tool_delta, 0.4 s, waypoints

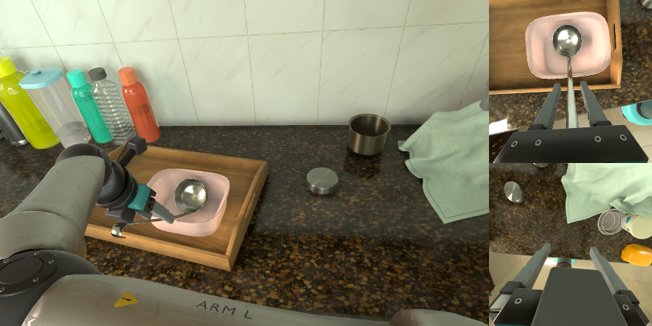R 399 294 430, 0 100 0, 99 0 -14, 80. L -224 479 405, 11 92 37, 96 0 -28, 40. Camera 609, -7 66 75, 99 10 0

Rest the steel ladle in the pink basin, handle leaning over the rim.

L512501497500499500500
